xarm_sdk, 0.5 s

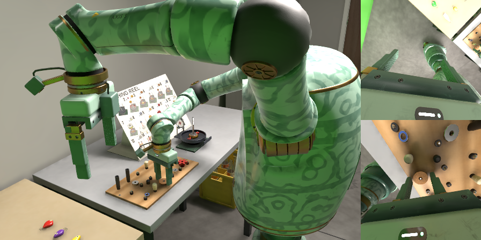R 403 -123 31, 0 1 -100, 83 -56 0, 46. L 391 372 401, 0 0 -100, 0 -100 0, 110. Base. Camera 148 848 670, 17 -91 -38, -98 -17 -4
right.set_servo_cartesian([402.6, -122.6, 30.8, -179.8, -0.3, 55.6])
right.set_gripper_position(356)
left.set_servo_cartesian([390.6, 371.9, 400.6, -180.0, 0.0, 0.1])
left.set_gripper_position(850)
base.move(0.0, 0.0, 0.0)

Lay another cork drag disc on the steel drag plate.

right.set_servo_cartesian([402.9, -122.6, 29.2, -179.8, -0.4, 55.6])
right.set_gripper_position(240)
left.set_servo_cartesian([390.4, 371.9, 400.6, -180.0, 0.0, 0.1])
